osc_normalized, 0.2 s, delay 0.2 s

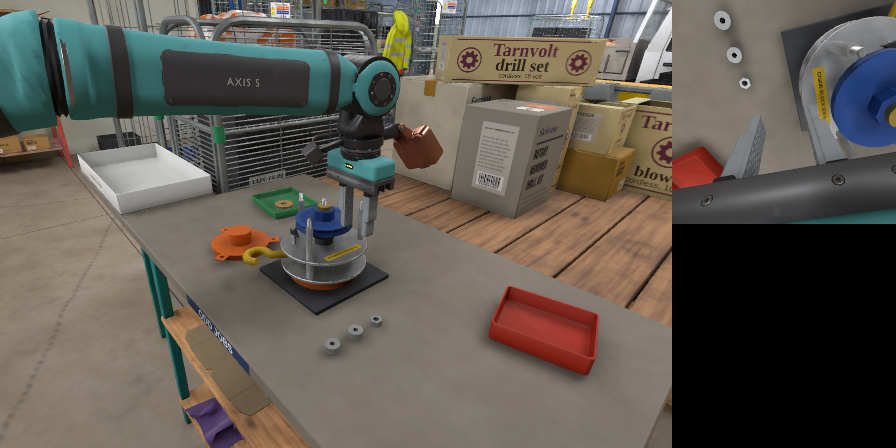R 692 -104 167, 0 0 -100, 1 100 0, 40. Base. Camera 260 -521 454, 61 66 -43, 74 -67 2

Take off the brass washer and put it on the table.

[0.038, 0.221, 0.074, 0.000, 0.000, 0.000, 0.27, 0.000, 0.000, 0.000]
